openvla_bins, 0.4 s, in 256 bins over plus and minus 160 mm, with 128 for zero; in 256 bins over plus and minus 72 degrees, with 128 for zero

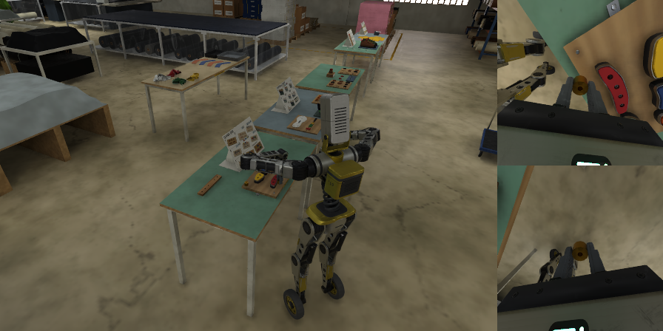R 576 -32 2308, -2 84 55, 92 -21 34, 26. L 208 104 2065, -2 84 55, -36 -51 78, 26. Base. Camera 1313, 1 -84 -54

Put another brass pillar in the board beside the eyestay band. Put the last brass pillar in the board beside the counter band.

90 120 137 128 122 124 35 110 144 116 128 123 125 35 128 128 128
